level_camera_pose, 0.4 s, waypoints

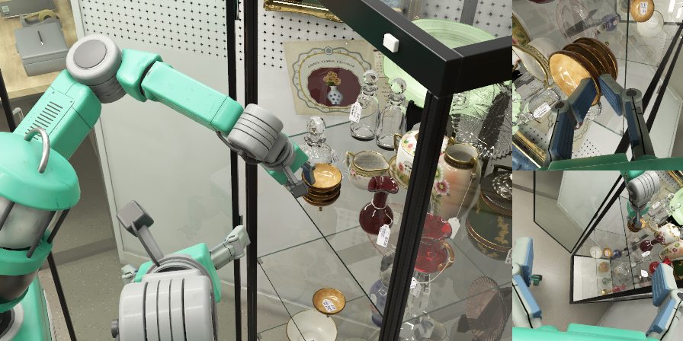R -81 535 521, -5 51 86, 94 -26 21, 116. L 98 784 960, 45 81 38, -70 58 -41, 6. Base. Camera 1233, 0 62 79, 100 0 0
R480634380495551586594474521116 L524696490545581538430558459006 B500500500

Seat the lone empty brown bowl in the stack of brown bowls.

L524697490545581538430558459020
